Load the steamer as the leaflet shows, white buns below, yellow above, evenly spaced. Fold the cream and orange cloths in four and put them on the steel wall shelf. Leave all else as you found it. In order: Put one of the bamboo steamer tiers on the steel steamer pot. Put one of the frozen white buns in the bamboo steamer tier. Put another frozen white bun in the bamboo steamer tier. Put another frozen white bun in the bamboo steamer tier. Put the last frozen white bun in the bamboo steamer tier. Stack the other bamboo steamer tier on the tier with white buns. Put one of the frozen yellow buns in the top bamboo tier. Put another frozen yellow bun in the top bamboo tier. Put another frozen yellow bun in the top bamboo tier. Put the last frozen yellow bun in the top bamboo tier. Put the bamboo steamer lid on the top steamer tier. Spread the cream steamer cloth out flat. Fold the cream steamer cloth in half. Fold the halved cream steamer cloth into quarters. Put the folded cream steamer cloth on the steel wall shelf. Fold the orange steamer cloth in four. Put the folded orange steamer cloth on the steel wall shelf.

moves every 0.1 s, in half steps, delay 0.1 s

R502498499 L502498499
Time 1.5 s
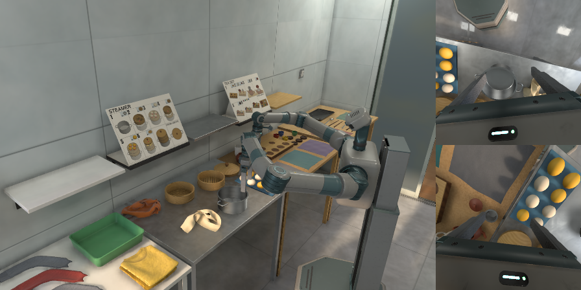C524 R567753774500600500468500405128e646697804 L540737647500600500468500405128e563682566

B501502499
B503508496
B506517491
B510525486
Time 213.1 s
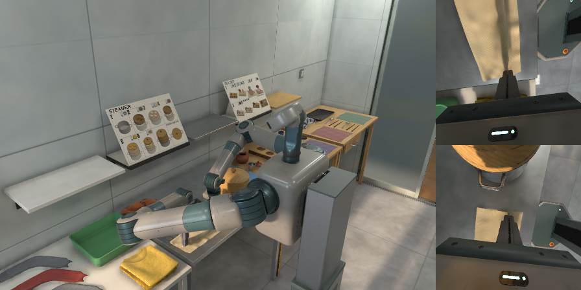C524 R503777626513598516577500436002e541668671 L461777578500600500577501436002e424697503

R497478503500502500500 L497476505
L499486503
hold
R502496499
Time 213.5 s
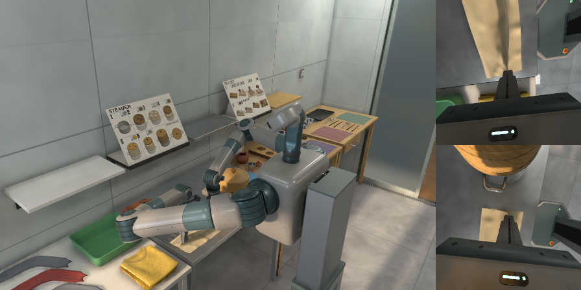C524 R502775627513598516576500435002e541666671 L461774578500600500577501436002e423696503

hold
hold
R495490506 L495490506
R485482513 L485480513
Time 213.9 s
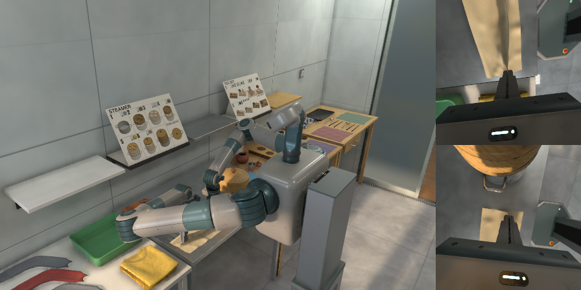C524 R502774627513598516576500435002e541666671 L460774578500600500577501436002e423695503

R474470523 L474468523
R466464532500498500500e502474499 L465462528e497472518
R461462535e500472500 L458462534e496468520
R456464539 L457466537500500500500
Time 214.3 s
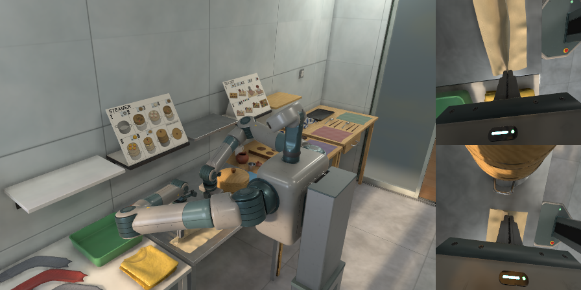C524 R497770631513598516577500436002e542663671 L456769582500600500577500436002e423692504

R454472540 L454474540
R450478541 L450478541
R449488543499500503500 L450488541
R449498543 L451498543
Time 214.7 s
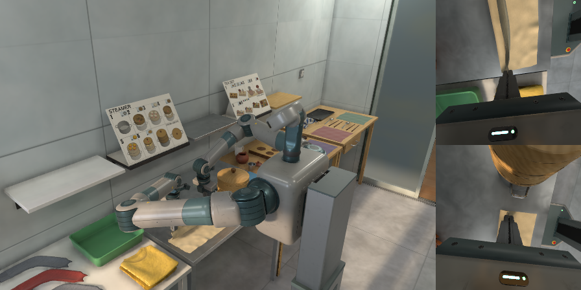C524 R488765638513598516577500436002e541660671 L447765589500600500577500436002e422688508

R451508543495500506500 L451508543
R452516540492500509500e498526501 L453516542
R452524540490500509500e503530503 L454524540
R454528540490500509500e501534502 L456528539
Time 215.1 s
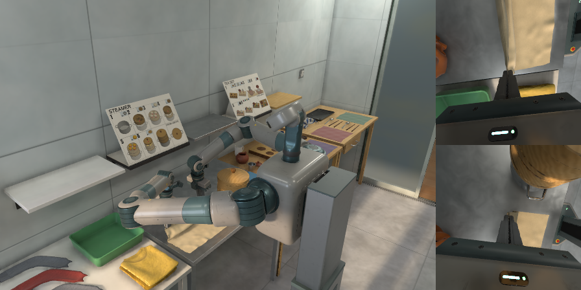C524 R479767646511599512577500436002e541662671 L438767597500600500577500436002e423688513

R456534539490500509500e498540501 L455532537e510512524
R457536537490500509500e497542499 L457536537e514516538
R458538534491500511500 L458538534
R462540533492500509500 L462540533
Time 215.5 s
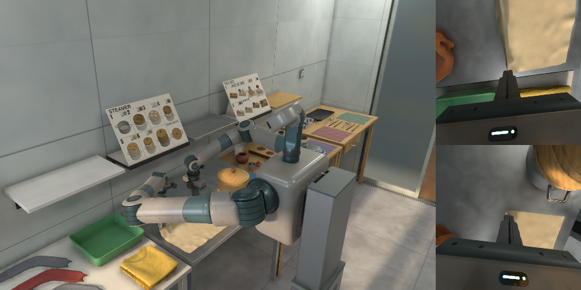C524 R471773653506600506577499436002e541668671 L430773604500600500577500436002e425690519

R465540530494500508500 L465540528
R470538526494500508500 L470538524
R476530518 L477530520
R483522514495500506500 L485522513
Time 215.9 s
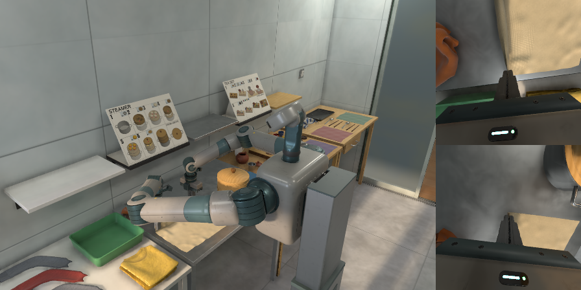C524 R465780658502600501577500436002e540676670 L424780609500600500577500436002e428694525

R492512507 L492512507
hold
R500500500501500502500
hold
